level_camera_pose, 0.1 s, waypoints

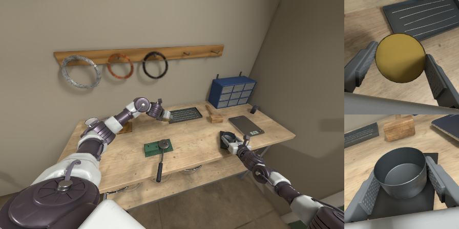R 383 602 521, -10 28 96, 99 0 10, 75. L -47 519 650, 22 71 67, 95 1 -32, 80. Camera 642, 0 61 79, 100 0 0
R596651380490528596599500510075 L488630412522571567595501468080

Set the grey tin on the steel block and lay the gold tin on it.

R596650380489528595599500511065 L508629407525572565593501462070
